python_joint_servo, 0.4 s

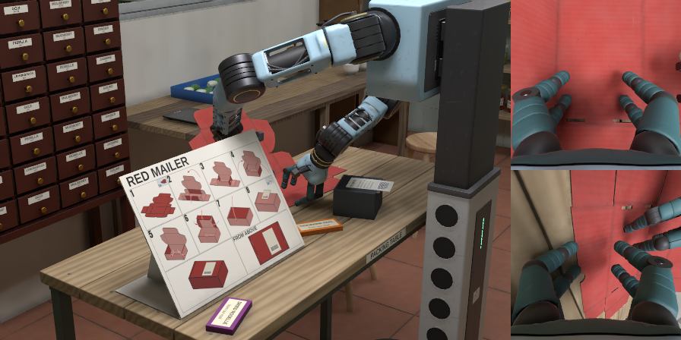R joints 30 -8 -97 82 -5 -96 104, 313 110 31, 59 -10 -80, 79 -12 60, 44, tips 19 -30 131, 19 31 131, -19 30 131, -19 -30 131. L joints 71 38 -113 80 119 -39 12, 444 102 27, -8 -53 -84, -99 15 0, 66, tips 18 41 131, 19 -41 131, -19 -43 131, -19 41 131. Torso joints 774. Base. Camera -692 1664 739, 56 -76 -33, -81 -59 -1
right.servo_j([0.521, -0.137, -1.688, 1.434, -0.088, -1.678, 1.810])
right.gripper.move(0.044)
right.move_thumb(0.019, -0.030, 0.131)
right.move_index(0.019, 0.031, 0.131)
right.move_middle(-0.019, 0.030, 0.131)
right.move_ring(-0.019, -0.030, 0.131)
left.servo_j([1.234, 0.665, -1.968, 1.404, 2.076, -0.677, 0.202])
left.gripper.move(0.066)
left.move_thumb(0.018, 0.041, 0.131)
left.move_index(0.019, -0.041, 0.131)
left.move_middle(-0.019, -0.043, 0.131)
left.move_ring(-0.019, 0.041, 0.131)
torso.move(0.774)
base.move(0.000, 0.000, 0.000)

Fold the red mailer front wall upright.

right.servo_j([0.543, -0.128, -1.658, 1.412, -0.070, -1.644, 1.783])
right.gripper.move(0.045)
right.move_thumb(0.019, -0.031, 0.131)
right.move_index(0.019, 0.030, 0.132)
right.move_middle(-0.019, 0.031, 0.131)
right.move_ring(-0.019, -0.031, 0.132)
left.servo_j([1.197, 0.650, -1.952, 1.362, 2.095, -0.677, 0.153])
left.move_middle(-0.019, -0.047, 0.131)
left.move_ring(-0.019, 0.039, 0.132)
torso.move(0.773)
